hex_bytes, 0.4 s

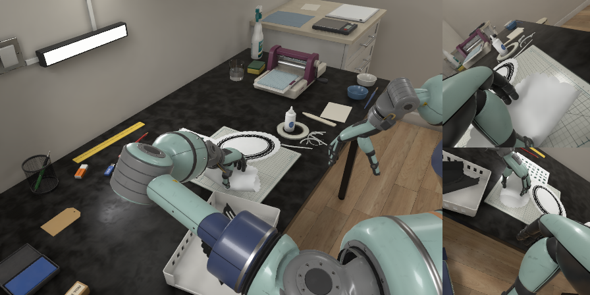R 334 594 732, 13 97 -20, -74 23 63, 96, tips 15 -12 123, 21 106 124, 4 107 125, -13 107 122. L 34 746 875, 10 98 16, -58 19 -79, 65, tips 15 -8 124, 21 -88 125, 4 -88 125, -13 -89 122. Camera 773, -1 59 81, 100 1 0

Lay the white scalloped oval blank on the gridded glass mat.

80080080080080080000080080080080080080080080080080080080080A7FD6247978267D18097FC71080280188C80080088980080088A800
